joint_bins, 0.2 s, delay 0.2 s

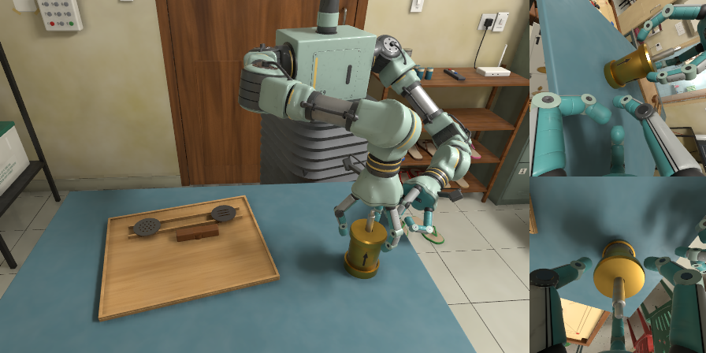R joints 101 25 -101 65 -113 106 117, 622 -196 906, 1 0 -100, 37 93 0, 83, tips 0 -49 146, 43 25 146, -43 25 146. L joints 50 22 -55 93 -115 46 -37, 577 -82 857, 32 -88 -34, 12 -32 94, 9, tips 0 0 147, 16 -9 108, -16 -10 109. Torso joints 266. Base. Camera 1060 -595 1402, -78 30 -55, 35 94 1

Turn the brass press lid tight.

130 127 122 126 136 124 38 152 128 128 128 128 128 128 128 128 128 128 128 128 128 128 128 128 16 128 128 128 128 128 128 128 128 128 128 128 128 128
